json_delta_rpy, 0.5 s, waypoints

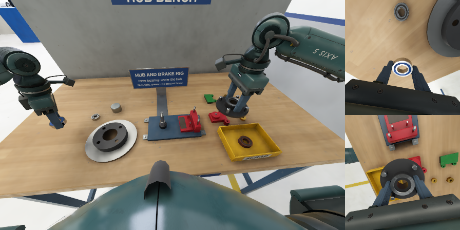R 406 -251 147, 1 0 -100, 100 1 1, 54. L 428 395 87, -11 15 -98, -80 -60 0, 47. Base. Head -5 46. Camera 110 -7 412, 69 -6 -72, -9 -100 0

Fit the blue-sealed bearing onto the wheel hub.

{"right": {"position": {"x": -0.4, "y": 0.1, "z": 2.2}, "grip": 0.40}, "left": {"position": {"x": -1.0, "y": -192.4, "z": 17.9}, "rotation": {"roll": -0.3, "pitch": 0.0, "yaw": 0.0}, "grip": 0.33}, "base": {"forward": 0.0, "left": -0.2, "turn_left": 0.0}}
